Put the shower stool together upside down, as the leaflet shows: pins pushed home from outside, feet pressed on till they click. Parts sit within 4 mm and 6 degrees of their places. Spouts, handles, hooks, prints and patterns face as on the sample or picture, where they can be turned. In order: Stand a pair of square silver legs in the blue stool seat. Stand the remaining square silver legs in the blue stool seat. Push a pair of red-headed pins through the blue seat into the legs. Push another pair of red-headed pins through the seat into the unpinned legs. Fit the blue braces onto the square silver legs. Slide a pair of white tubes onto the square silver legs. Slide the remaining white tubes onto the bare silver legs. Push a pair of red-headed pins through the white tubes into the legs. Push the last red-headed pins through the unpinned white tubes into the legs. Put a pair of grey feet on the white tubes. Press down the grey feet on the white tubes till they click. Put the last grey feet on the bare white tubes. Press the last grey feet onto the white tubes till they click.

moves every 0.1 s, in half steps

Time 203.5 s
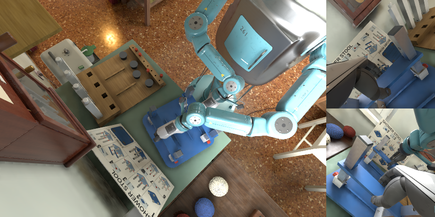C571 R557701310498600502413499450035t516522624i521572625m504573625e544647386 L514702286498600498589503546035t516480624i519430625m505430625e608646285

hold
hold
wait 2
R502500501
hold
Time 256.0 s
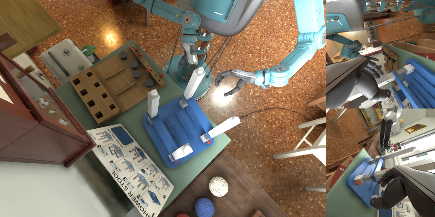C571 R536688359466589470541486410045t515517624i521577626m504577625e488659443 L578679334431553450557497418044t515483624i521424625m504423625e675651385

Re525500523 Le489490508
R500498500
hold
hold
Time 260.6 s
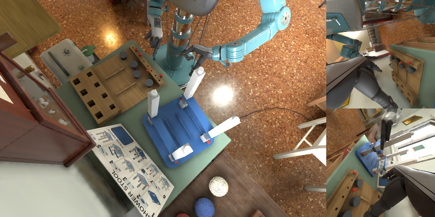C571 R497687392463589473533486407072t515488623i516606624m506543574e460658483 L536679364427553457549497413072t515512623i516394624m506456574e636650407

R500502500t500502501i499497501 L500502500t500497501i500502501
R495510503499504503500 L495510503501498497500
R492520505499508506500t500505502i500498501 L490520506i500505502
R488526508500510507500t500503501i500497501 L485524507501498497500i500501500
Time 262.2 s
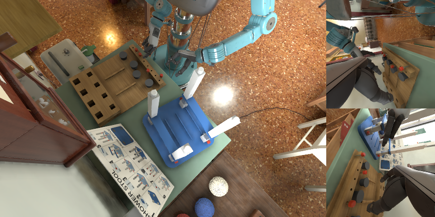C571 R488704399442581489507491401046t515505625i515588626m506543574e470665486 L525698368438562452558496419043t515493625i515413626m506456573e626658410

R494518509502512506500t500503500 L483524506505494497500t500499499i500501499
R493518507502512506500t500503500i500496500 L481524507503494498500t500498500i500503500
R493518507504512507500t500506500i500496500 L481524507502494496500t500497500i500504500
R494518509504512507500t500508500i500496500 L484524508503492498500t500496500i500505500
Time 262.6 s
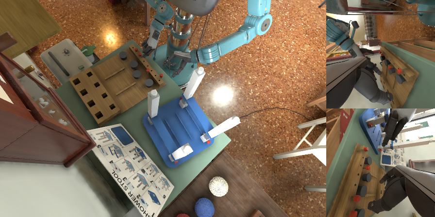C571 R487707400438578496499493400039t515509625i515583626m506543574e473666486 L521703370441565451562496421039t515491625i515417626m506456574e622661411

R494516509504512507500t500505500i500496500 L483522506503492498500t500494500
R494518509504512507500i500495500 L484524508505492497500t500497500i500505500
R493518507504514507500t500504500i500495500 L483524506505494497500t500495500i500505500
R491516508504514507500t500503500i500495500 L484524508503492498500t500497500i500505500
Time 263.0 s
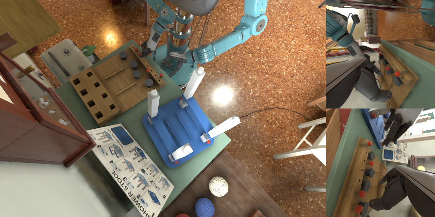C571 R485711403434575504489496401031t515514625i515578626m506543574e477666485 L518708371445567450566498425031t515485625i515423626m506456574e618663413

R493514507504512507500t500505500i500495500 L484524508503492498500t500494500i500505500
R494516509504512507500i500495500 L484524508505492497500t500496500i500505500
R493516507506514506500t500504500i500494500 L484524508506492498500t500496500i500505500
R493514507505512504500t500504500i500495500 L485522507504492500500t500496500i500505500
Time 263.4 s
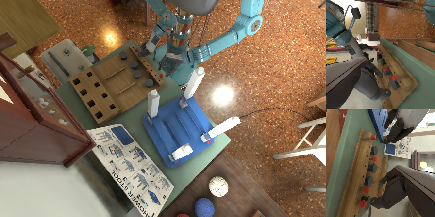C571 R484714405432572513480499402024t515519625i515572626m506543574e481666483 L514713373449570449570500429023t515481625i515429626m506456574e614665415

R494512506503510505500t500505500 L488518508503492498500t500495500
R496508505502506503500t500505500 L493510504t500498500
R499502503t500506499i500493499 Lt501491498i501509498m500500498
Rt500502500i500499500 L500500500t500498500i500501500m500500499
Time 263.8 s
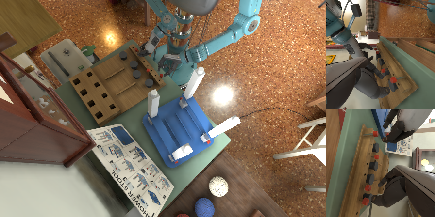C571 R483715406431571516477500403015t516525624i515567625m506543574e483666482 L513715374451571449572500431013t516474624i516435625m506456573e612666416

Li500498500m500500501
Li499496501m500500501
R499506498 L500506500
R499516498e498498494 L502516499
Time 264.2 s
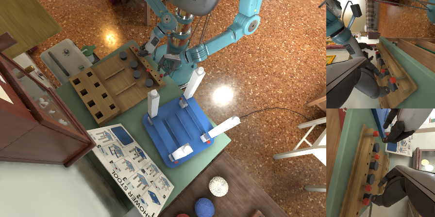C571 R483716405431571516477500403017t515524625i516568626m506543574e483666482 L513716374451571449572500431016t515476625i515431626m506456574e612666416

R501522497 L502524499
R499526498 L500526500
R500524500 L500524500
R500522500 L500522500
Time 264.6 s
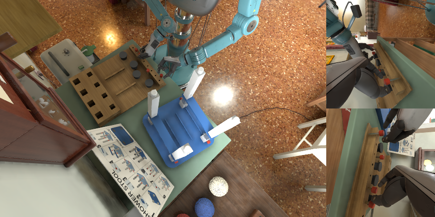C571 R483721405431571516477500403017t515524625i516568626m506543574e484666481 L513721374451571449572500431016t515476625i515431626m506456574e611667417

R502516499 L500516500
L500508500
R501502502
hold
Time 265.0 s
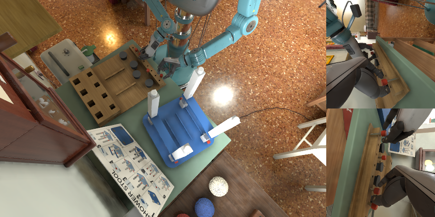C571 R483723405431571516477500403017t515524625i516568626m506543574e485666480 L513723374451571449572500431016t515476625i515431626m506456574e610667417

Rt500506500i500494500 Lt500493500i500506500
hold
Rt500506500i500494500 Lt500493500i501507500
Rt499505500i500494500 Lt500494500i501507500
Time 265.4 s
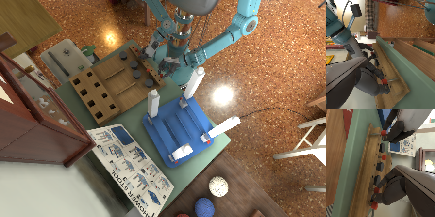C571 R483723405431571516477500403008t516530625i516562626m506543574e485666481 L513723374451571449572500431006t515469625i516438626m506456574e610667417

Rt499505500i500494500 Lt500495500i501506500
Ri500496500 Lt500497499i500504499
Rt501506498i501494498 Lt501493497i501508497m500500498
Rt502510496i502489496m500500497 Lt501488495i502512495m500500497
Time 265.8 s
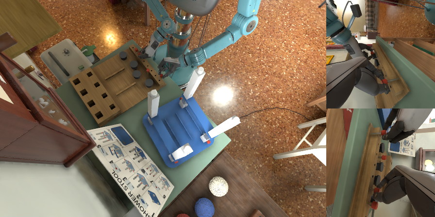C571 R483723405431571516477500403005t515532625i515560626m506544574e485666481 L513723374451571449572500431004t515468624i516440626m506456573e610667417

Rt502514495i503486494 Lt501486495i502513495m500500497
Ri502487495m500500497 Lt501486496m500500497
Rt501514496i502487496m500500497 Lm500500497
Rm500500497 Lm500500497
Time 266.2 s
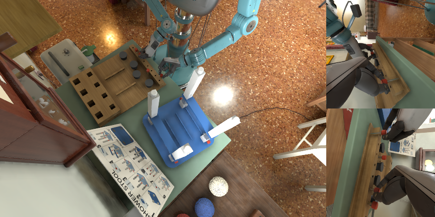C571 R483723405431571516477500403004t516533624i516559626m506544570e485666481 L513723374451571449572500431004t515467624i516441625m507456570e610667417

Rm500500497 Lm500500497
hold
Ri502486495m500500497 Lm500500497
hold
Lm500500497
Rm500500497
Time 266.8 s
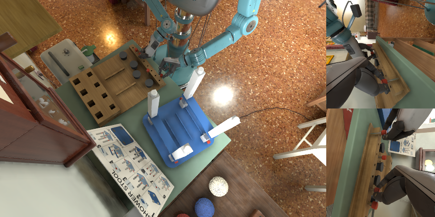C571 R483723405431571516477500403004t516533624i516559626m506544566e485666481 L513723374451571449572500431004t515467624i516440625m507456565e610667417

R502500499
Lm500499498
Rm500501499
hold
hold
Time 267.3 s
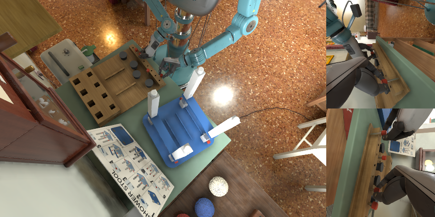C571 R483723405431571516477500403004t516533624i516559626m506545563e485666480 L513723374451571449572500431004t515467624i516440625m507455563e610667417

R500482500 L500482500
R500464500 L500464500501498502500
R497454499498500497500 L500452500506498501500e510498501
R497452499495500492500 L501446497511498502500e508496497
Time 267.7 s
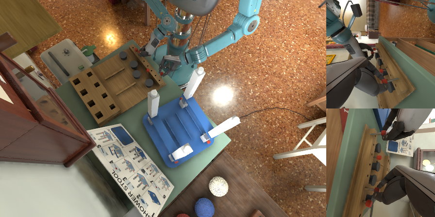C571 R483717405432571516477500403004t516533624i516559626m506545563e483666481 L513716374451571449573501432004t515467624i516440625m507455563e612667417

R494460499489500486500 L502442492520496506500
R490474499484498479500 L503438486527494509500
R483482496482498476500 L507430481533492510500
R478484495481500474500 L508420476534490509500
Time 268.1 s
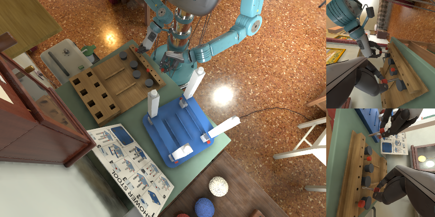C571 R481711404442581507477493403004t516533624i516559626m506545563e476667487 L514704372449577461575517436004t515467624i516440625m507455563e613665413

R474488493481500474500 L509410470536488508500
R473490491482502476500e462494527 L512402466536488508500
R472490490483502478500e465494523 L513398465535488506500
R469490489483504478500e469494522 L512396464532488506500
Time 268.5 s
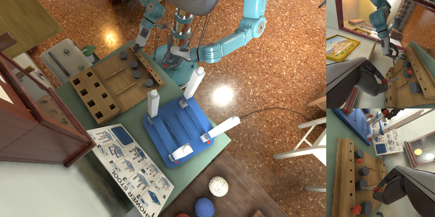C571 R477709402458591497474485405004t516533624i516559626m506545563e469666492 L517684366448582477579536450004t515467624i516440625m507455563e614661405

R470494491483504478500 L510398463531488504500
R472494490484504479500 L510396463531488504500
R474494488487504480500 L507396462533488503500
R474492488487506480500 L507396462532486501500
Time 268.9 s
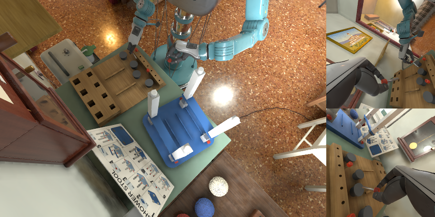C571 R471707400472595488469479407004t516533624i516559626m506545563e464665497 L519662359447585491581547466004t515467624i516440625m507455563e613655395

R476490489486508478500 L505398463532484501500
R479490490486508478500 L502400466533484500500
R485488491490508480500 L498410471531486499500
R488486493491506482500 L495424474527488497500
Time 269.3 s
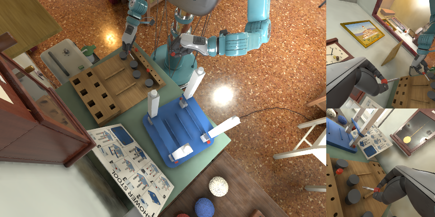C571 R467705397486597480460476412004t516533624i516559626m506545563e462664499 L519641352448585505584552487004t515467624i516440625m507455563e610647385

R494488494492506488500 L496446483521490499500
R496492498495504492500 L496466491514492500500
R499496498 L497484495
hold
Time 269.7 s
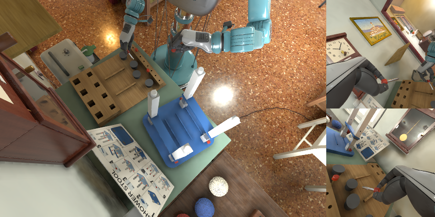C571 R467703396492597476456475414004t516533624i516559626m506545563e462664500 L518633350448585512585553498004t515467624i516440625m507455563e608643381

L500500500
hold
hold
B501502499
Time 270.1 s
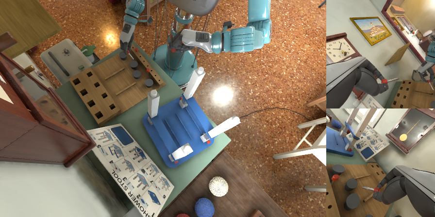C571 R467703396492597476456475414004t516533624i516559626m506545563e462664500 L518633350448584512585553497004t515467624i516440625m507455563e608643381

B502509496
B504518492
B507528489
B509537485
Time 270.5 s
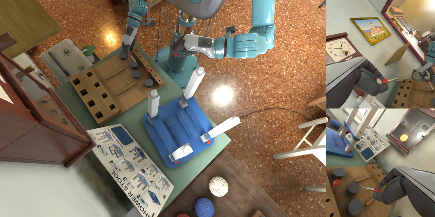C571 R470703391492597476454475415004t516533624i516559626m506545563e467664496 L521633344448585513585553495004t515467624i516440625m507455563e610643374

B511545481
B513551478
B515557476
B516561475
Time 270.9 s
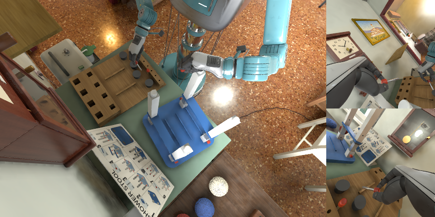C571 R480703378490597477448475418004t516533624i516559626m506545563e482664484 L527633327449585516584553489004t515467624i516440625m507455563e617643353

B517564473
B518565472
B518565472
B517564473
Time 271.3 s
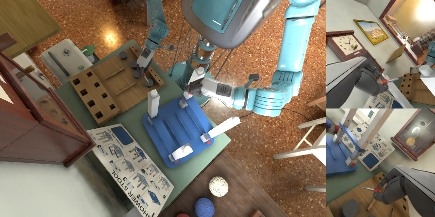C571 R489703361488597478441475423004t516533624i516559626m506545563e501664466 L532633306451585521583553482004t515467624i516440625m507455563e625643325

B516561474
B515557476
B514552478
B512546480
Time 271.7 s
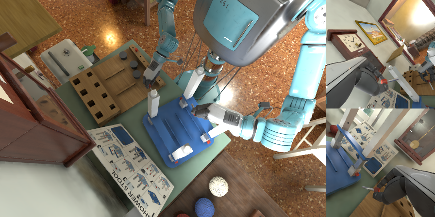C571 R497703346487597479436475427004t516533624i516559626m506545563e516664449 L535633288452584524582553476004t515467624i516440625m507455563e629643299

B510538483
B507530487
B505521492
B503511496
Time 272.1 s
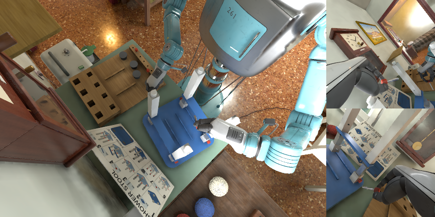C571 R500703338486597480433476430004t516533624i516559626m506545563e524664440 L537633279453584526581553473004t515467624i516440625m507455563e631643285

hold
hold
hold
hold
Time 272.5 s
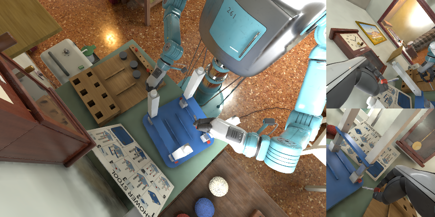C571 R500703339486597480433475430004t516533624i516559626m506545563e525664439 L536633279453584526581553473004t515467624i516440625m507455563e631643284

hold
hold
hold
R497498500495502496500t501515495i502483494 L509508492505496497500t502484495i503515495
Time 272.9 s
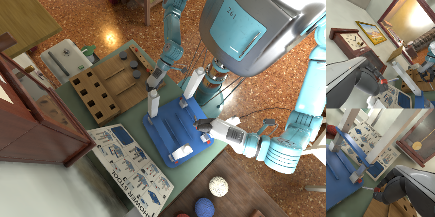C571 R500703338486597479433475430004t516533624i516559626m506545563e525664439 L537633279453584526581553474004t515467624i516440625m507455563e631643284

R494496498491502492500t502518494i503481492 L519516482511494494500t502482494i503517494
R491492498486504488500 L527530468518490489500i503518493
R488490495483506483500 L531540458523486486500
R485488495480508480500 L532552451527482484500
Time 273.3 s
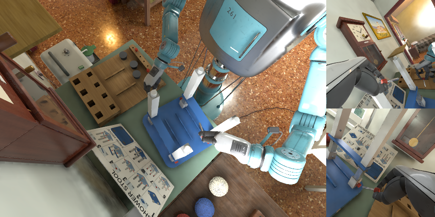C571 R498702337495595470428475435004t516533624i516559625m506545563e524664441 L542640272458584534587548488004t515466624i516440625m507455562e635644284

R484488494479508479500 L530562444528480482500
R484486491480506477500 L524568442527480481500
R482486490483506477500 L518572442527480481500
R484484488483508477500 L512578444526478483500
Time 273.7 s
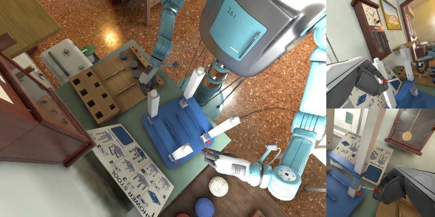C571 R495698335508590457421479442004t516533624i516559625m506545563e523663442 L547654261463581546592537510004t515466624i516440625m507455562e638645285

R486484488483508477500 L505580446526478483500
R486482488484508476500 L495580448524476481500
R485482487484506476500 L488582453524476481500
R485482484485506474500 L480584459524476481500
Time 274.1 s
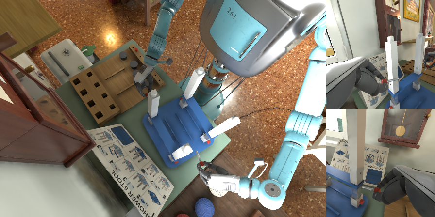C571 R493695332521581446415487448004t516533624i516559625m506545563e522662442 L546671251465576555593521531004t515466624i516440625m507455562e632645285

R485482484487506475500 L473582464524476481500
R487482484488506477500 L468576470521476481500
R489484485491506479500 L467568480517478483500
R492486488493504483500 L471552488513484488500
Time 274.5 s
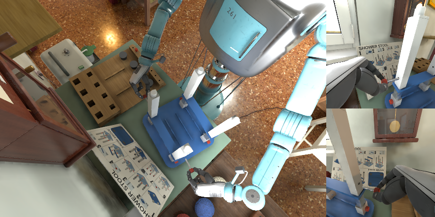C571 R491690328531573439412497452004t516533624i516559625m506545563e519661439 L540686246465571561588504547004t515466624i516440625m507455562e619642284

R495492493496502489500e490492496 L480536493508488491500
R497496497497502495500e492494501 L490518496
Re496498502
R503500500500500500500 L500500500500500500500
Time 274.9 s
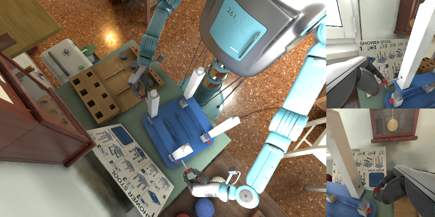C571 R490690328533570437411500453004t516533624i516559625m506545563e518660439 L538690245464571561586500551004t515466624i516440625m507455562e614640284

hold
R500500500
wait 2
R499500502
hold
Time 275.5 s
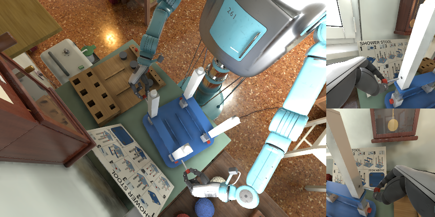C571 R490690328533571437412500453004t516533624i516559625m506545563e518660439 L538689245464571561586500551004t515466624i516440625m507455562e614640284

hold
hold
R504500493500498500500 L496502505500498500500
R508500488 L494502510500496500500
R509500484500498500500 L493500515
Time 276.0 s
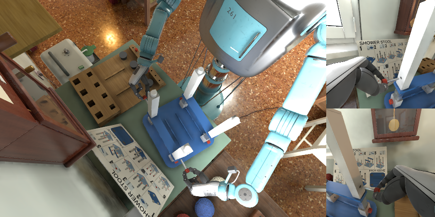C571 R491690326534571438412500452004t516533624i516559625m506545563e518660438 L537690246463571560586500552004t515466624i516440625m507455562e615641285

R507500485 L491500516
R507500485 L491500516
R509500487 L491500513
R506500490 L495500509
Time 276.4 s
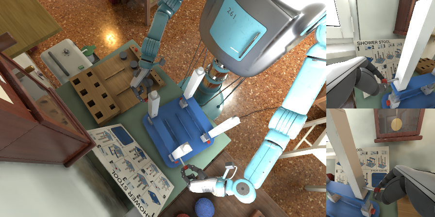C571 R492690324534571438412500452004t516533624i516559625m506545563e519661435 L535690249463571560585500552004t515466624i516440625m507455562e617644287

hold
hold
hold
R502498501 L504500495
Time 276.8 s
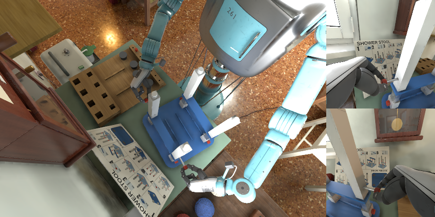C571 R493690323534571438412500452004t515533624i516559625m506545563e519661435 L535690249463571560585500552003t514466624i516440625m507455562e617644287

R500498503 L508500488
L507500485500498500500
L505500488500494500500
hold
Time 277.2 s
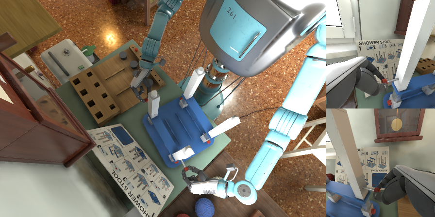C571 R493690324534571438412500452004t516533624i516559625m506545563e519661435 L536690247462571560584500553004t515467624i516441625m507455562e617643286

hold
L506500490
L507500485
L509500484
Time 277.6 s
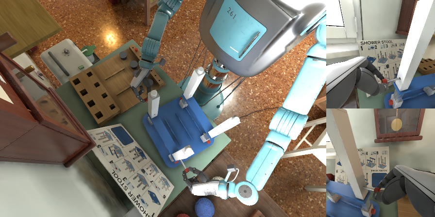C571 R492690324534571438412500452004t516533624i516559625m506545563e519661435 L537690245462571559584500554004t516467624i516440625m507455562e617642285

L506500490502498501500
hold
hold
Lt503482494
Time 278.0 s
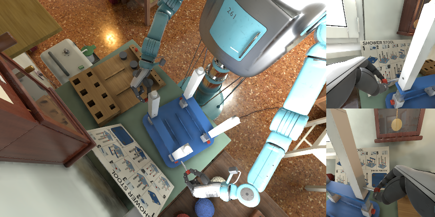C571 R493690324534571438412500452004t516533624i516559625m506545563e519661435 L538690244461570560584500555004t516467624i516440625m507455562e616642285

hold
hold
R497500503 L495500512500502500500
R496500505 L489502519
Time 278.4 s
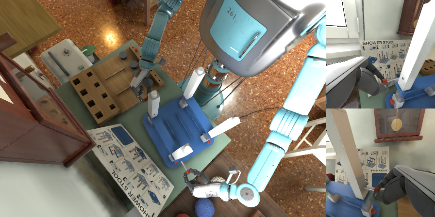C571 R492690324534571438412500452004t516533624i516559625m506545563e519661436 L538690245461570560584500555004t516467624i516440625m507455562e617642285

R499500502 L487506518502502501500
R503500497 L489508509
L498506506
L506502505
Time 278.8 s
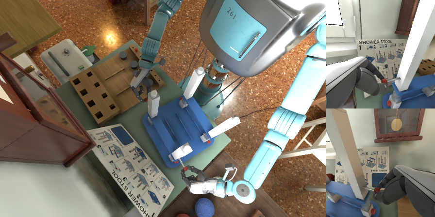C571 R492690324534571438412500452004t516533624i516559625m506545563e519661436 L536691247461569560584500554004t516467624i516440625m507455562e616643286

L509496505
L506492505
L502488501
L498490499
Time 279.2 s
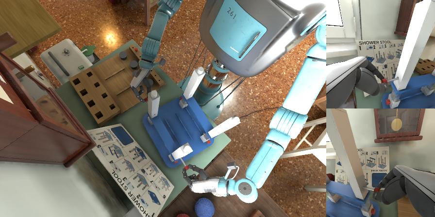C571 R493690324534571438412500452004t516533624i516559625m506545563e519661435 L537689248461569560584500554004t516467624i516440625m507455562e619645287

L494492495
L491496495
L490502496
L493510496
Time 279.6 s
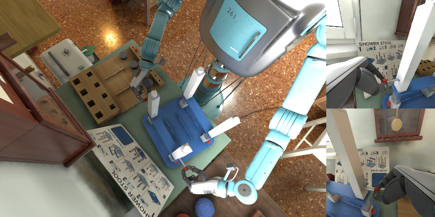C571 R492690324534571438412500452004t516533624i516559625m506545563e519661435 L535689247461569561584500554004t516467624i516440625m507455562e617643286

L497512497
L502510501
L505502504
R501500498 L506496505
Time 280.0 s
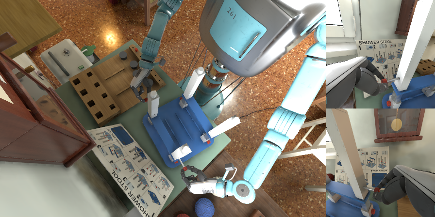C571 R492690324534571438412500452004t516533624i516559625m506545563e519661435 L535690248461569561584500554004t516466624i516440625m507455562e616643286

R504500493 L501494508
R505500488 L495498512
R505500491
R505500494
